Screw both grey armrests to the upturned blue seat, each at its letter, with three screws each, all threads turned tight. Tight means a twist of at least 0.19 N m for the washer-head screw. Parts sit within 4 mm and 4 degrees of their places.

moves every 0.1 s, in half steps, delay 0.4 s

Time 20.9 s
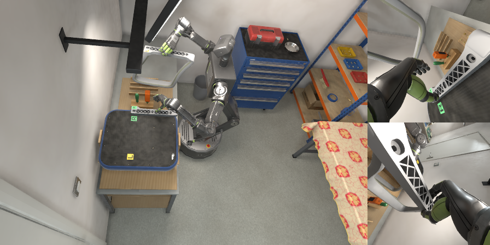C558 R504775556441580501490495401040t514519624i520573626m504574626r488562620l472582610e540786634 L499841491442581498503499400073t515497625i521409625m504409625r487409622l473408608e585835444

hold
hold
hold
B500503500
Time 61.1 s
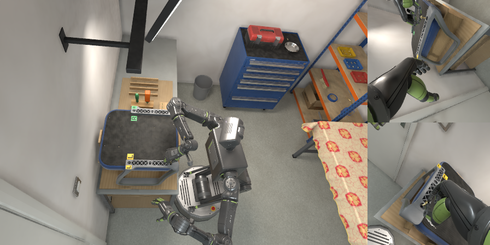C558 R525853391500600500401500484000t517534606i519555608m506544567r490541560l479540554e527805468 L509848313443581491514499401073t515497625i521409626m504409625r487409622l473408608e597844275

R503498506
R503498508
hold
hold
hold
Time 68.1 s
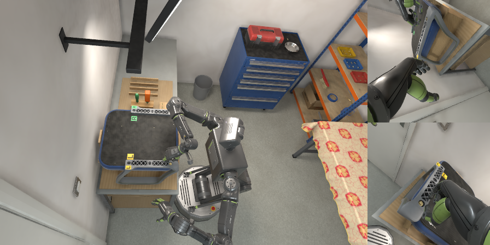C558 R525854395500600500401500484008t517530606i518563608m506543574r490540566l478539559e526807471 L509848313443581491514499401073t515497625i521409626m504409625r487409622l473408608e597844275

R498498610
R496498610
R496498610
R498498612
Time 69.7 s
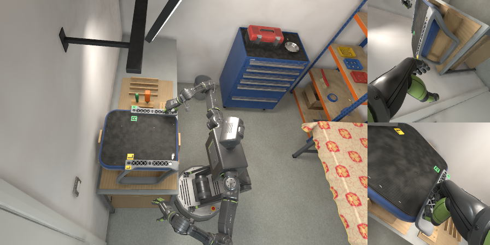C558 R522853487500600499401499484008t517530606i518563608m506543574r490540566l478539559e594836539 L509848313443581491514499401073t515497625i521409626m504409625r487409622l473408608e597844275

R498502608
R497504606502500498500e508506499
R497516604e506510499
R497530600e506506499
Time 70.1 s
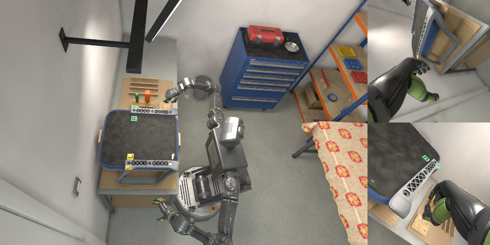C558 R522853511499600499401499483008t517530606i518563608m506543574r490540566l478539559e606841539 L509848313443581491514499401073t515497625i521409626m504409625r487409622l473408608e597844275

R498550592500502500500e514506497
R499568580502504500500e514508497
R499584560e520510496
R498596540502504500500e518514496
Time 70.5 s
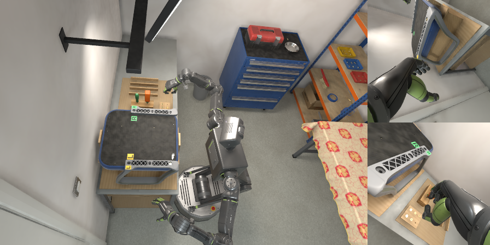C558 R521856533500600499401500483008t517530606i518563608m506543574r490540566l478539559e609843539 L509848313443581491514499401073t515497625i521409626m504409625r487409622l473408608e597844275

R500602522
R501604510500504502500
R500606502500504502500
R500606498502506500500
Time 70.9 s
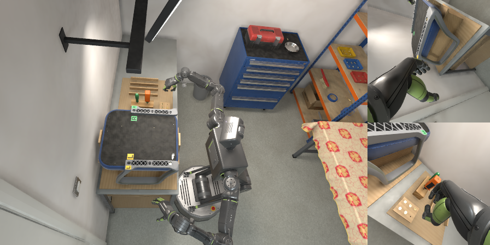C558 R520872549500600500401500485008t517530606i518563608m506543574r490540566l478539559e612844538 L509848313443581491514499401073t515497625i521409626m504409625r487409622l473408608e597844275

R500606498e500512498
R500604498502504500500e492516499
R500592498
R502578500500502502500
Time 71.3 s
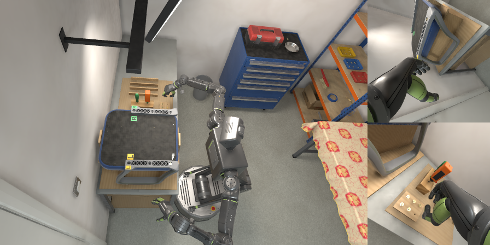C558 R520895551500600499401500488008t517530606i518563608m506543574r490540566l478539559e615846537 L509848313443581491514499401073t515497625i521409626m504409625r487409622l473408608e597844275

R500558500
R500542498
R500524498
hold
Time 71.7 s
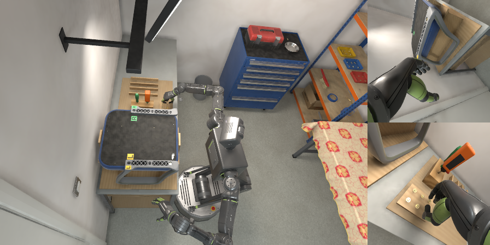C558 R520917551500600500400500491008t517530606i518563608m506543574r490540566l478539559e614848537 L509848313443581491514499401073t515497625i521409626m504409625r487409622l473408608e597844275

hold
hold
hold
hold
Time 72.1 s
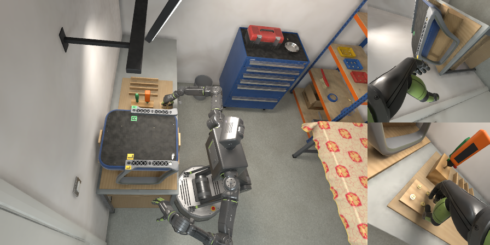C558 R520925551500600500400500491008t517530606i518563608m506543574r490540566l478539559e611849538 L509848313443581491514499401073t515497625i521409626m504409625r487409622l473408608e597844275

R500498496
R501498494
hold
hold
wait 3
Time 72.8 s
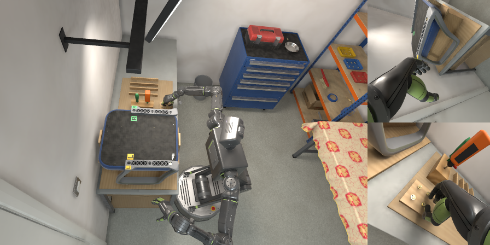C558 R520925551500600500400500491008t517530606i518563608m506543574r490540566l478539559e611849538 L509848313443581491514499401073t515497625i521409626m504409625r487409622l473408608e597844275

hold
R502506498
R502514498
R502518498
R502518498
R502510498
hold
R500498498
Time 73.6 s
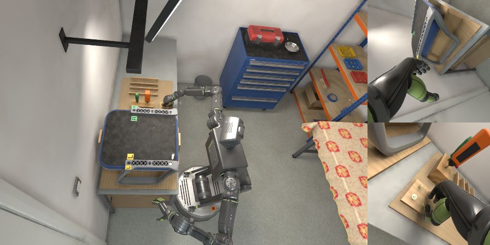C558 R521927551500600500400499491008t517530606i518563608m506543574r490540566l478539559e611849538 L509848313443581491514499401073t515497625i521409626m504409625r487409622l473408608e597844275

Rt500505500i501495500e502506498
hold
Ri500495500
Rt500502500i500495500m501500500
